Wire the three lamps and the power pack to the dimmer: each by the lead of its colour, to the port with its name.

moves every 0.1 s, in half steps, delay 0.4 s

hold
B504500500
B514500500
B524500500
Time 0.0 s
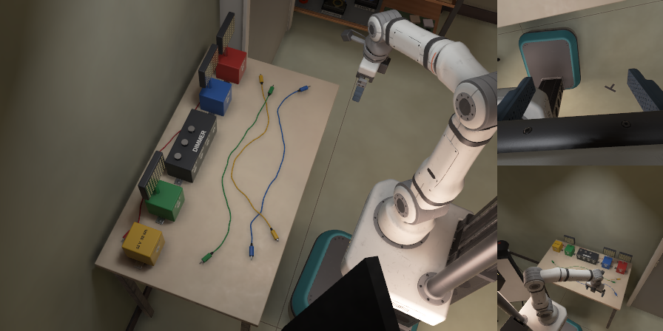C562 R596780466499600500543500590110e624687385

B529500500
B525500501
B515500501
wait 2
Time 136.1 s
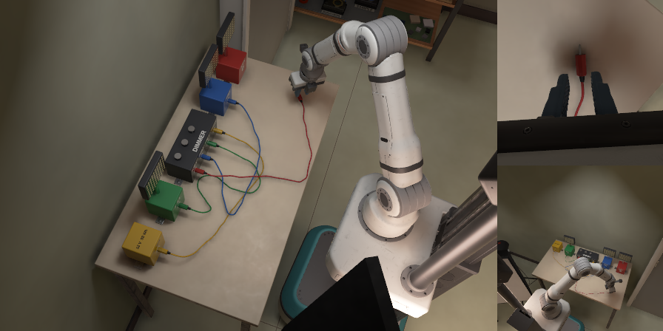C562 R562844506494598516595500530025e587713446

hold
hold
hold
R500500500
R500500500500500500475
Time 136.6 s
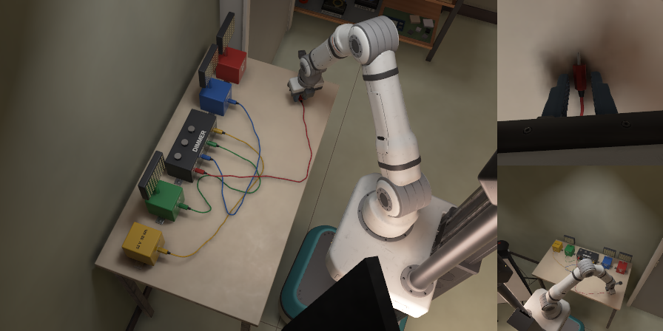C562 R562853508495599516595500530025e585718451

hold
hold
hold
hold
hold
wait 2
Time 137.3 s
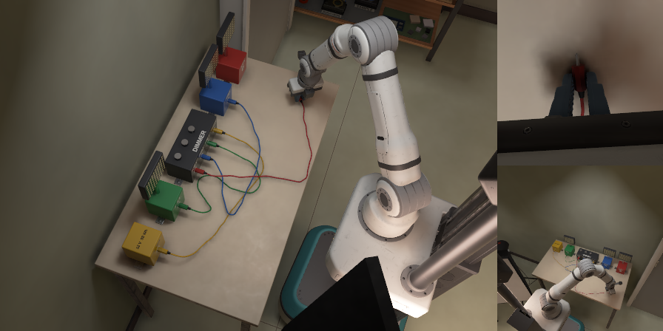C562 R562853508494599516595500530014e585718451

R500492500
R498482501500496500500
R493468505500488500500
R484458509500478500500
R468454517499470498500
R454458525499464498500
R441470530500462500500
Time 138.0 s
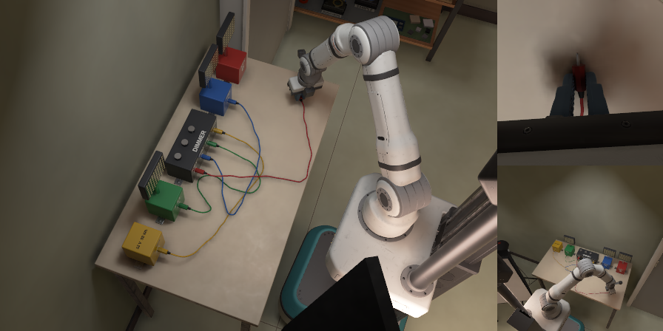C562 R561851508494599516595500532013e586718451

R437482531498462501500
R435490532498462501500
R436496534500460500500
R436500534500460500500
R435502532500462500500
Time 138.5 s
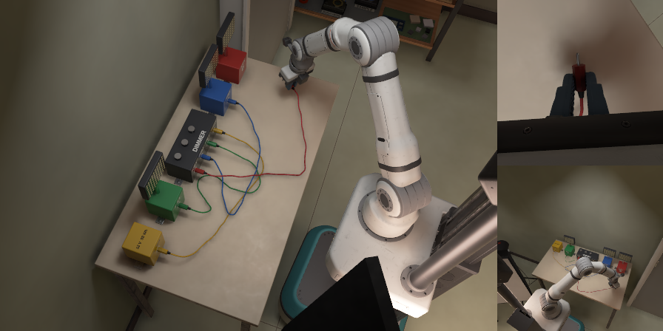C562 R551841513491599514582500558013e584716448

R433504531500462500500
R435506530500462500500
R440508528500464500500
R449510523501470502500
R463508515501480502500
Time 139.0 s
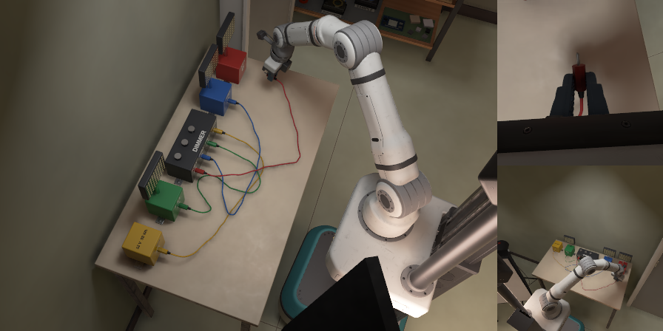C562 R534840522487599509557500582013e577724453

R478506509
R491502504500498500500
hold
hold
hold
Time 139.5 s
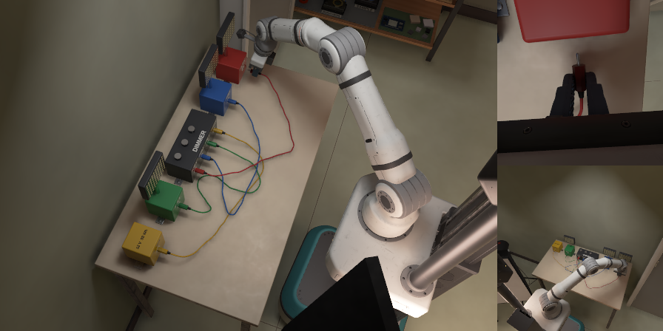C562 R521842527485599505534500594013e571735457

R497500503
R488498507
R459500516
R440500522
R464500512
R491500504
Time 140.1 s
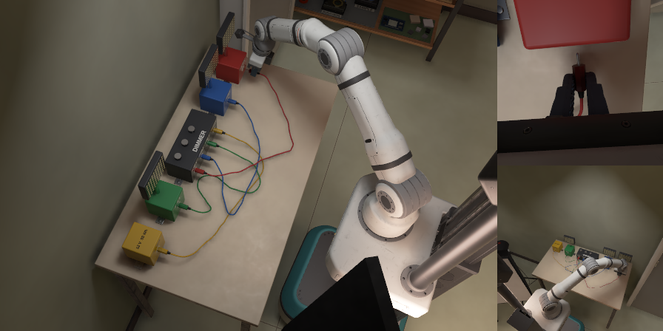C562 R520842528485599505534500594013e570736458

R496502501
R498500501
hold
hold
R475500508
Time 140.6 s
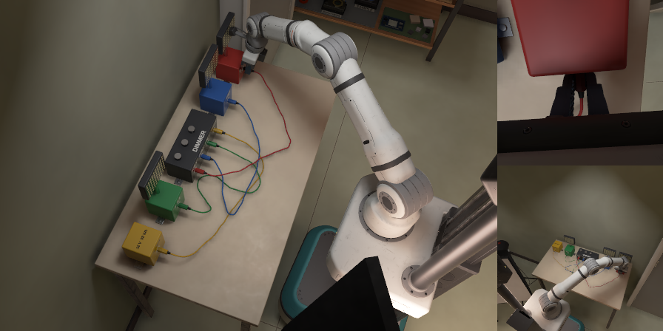C562 R515842530487599504534500594013e567741459

R460500514
R473500508
R492500501
R497500499
hold
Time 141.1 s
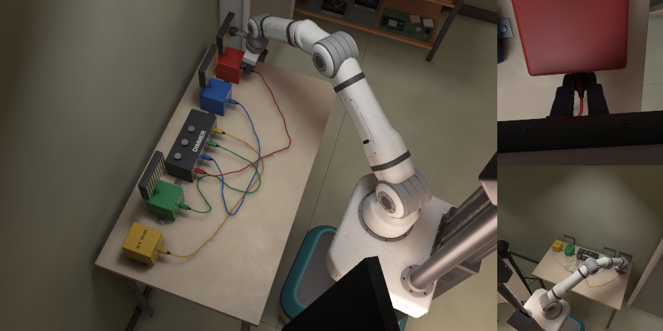C562 R515842530487599504534500594013e567741459

hold
R484498504
R473498508
R464500512
R458500514
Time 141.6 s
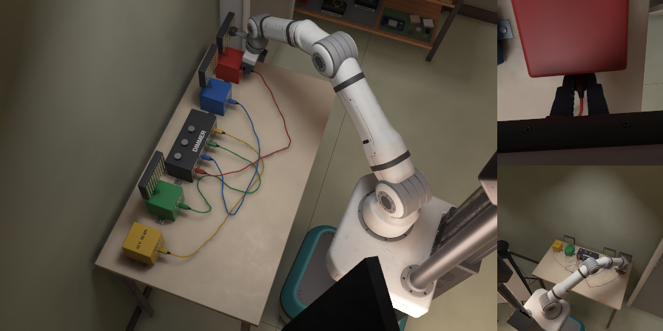C562 R515842530486599505534500594013e567740459

R458500514
hold
hold
hold
R462500513
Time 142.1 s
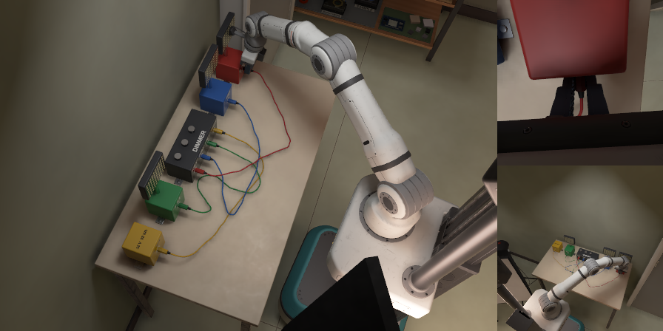C562 R515842530489599503534501594013e565743460

R468500511
R471500509
R477500507
R481500506
R486500503
R490500502
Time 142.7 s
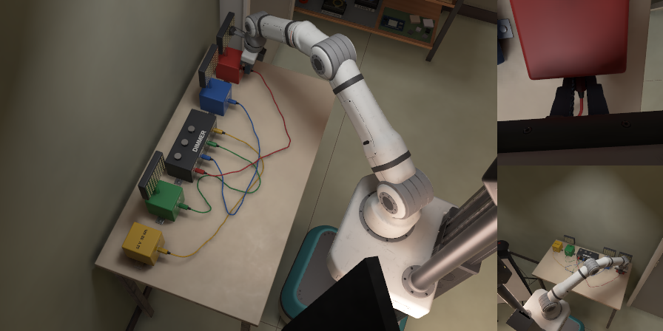C562 R515842530489599503534501594013e565743460

R496500500
R499500498
R501498497
hold
hold
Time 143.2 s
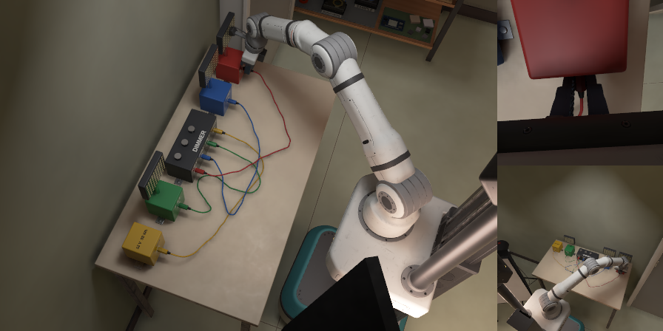C562 R515842530487599505534500594013e566741459

R479500506
R466500511
R479500506
R497500499
R503500497
